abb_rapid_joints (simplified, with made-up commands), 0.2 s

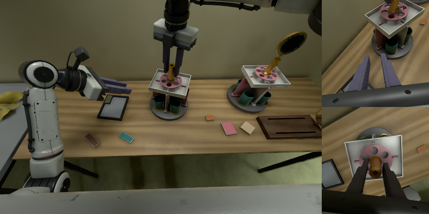R joints 107 9 -110 63 -68 83 84, 557 -56 224, 0 1 -100, -57 -82 -1, 35. L joints 21 11 0 117 46 -98 151, 512 128 181, 46 -57 -68, -78 -62 -1, 26. Torso joints 383. Base. Camera 143 -2 562, 58 -2 -81, -3 -100 0
T_ROB_R: MoveAbsJ [106.8,9.4,-109.5,63.1,-67.5,82.8,84.2], v10, fine, tool0;
T_ROB_R: g_MoveTo 34.7;
T_ROB_L: MoveAbsJ [20.8,10.8,-0.5,117.3,45.6,-98.0,151.3], v10, fine, tool0;
T_ROB_L: g_MoveTo 26.5;
Set_torso [383.4];
Set_base [0.0,0.0,0.0];

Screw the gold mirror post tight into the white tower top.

T_ROB_R: MoveAbsJ [105.3,9.7,-107.0,62.8,-69.8,84.3,59.0], v50, fine, tool0;
